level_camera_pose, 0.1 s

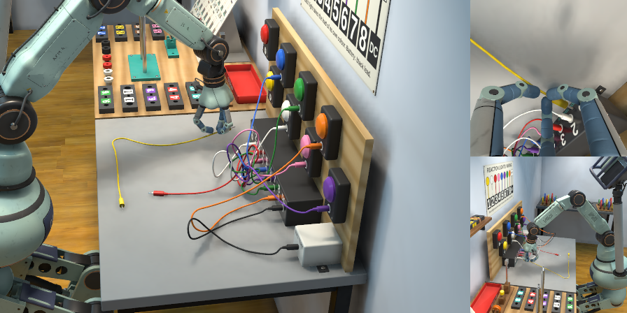R -10 933 1682, 11 99 1, 98 -11 18, 10, tips 0 -23 134, 7 1 136, -8 1 136. Base. Camera 988, 2 52 86, 100 -4 0
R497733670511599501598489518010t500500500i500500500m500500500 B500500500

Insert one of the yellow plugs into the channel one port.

R505738672512599502597488519000i489498493m511498494
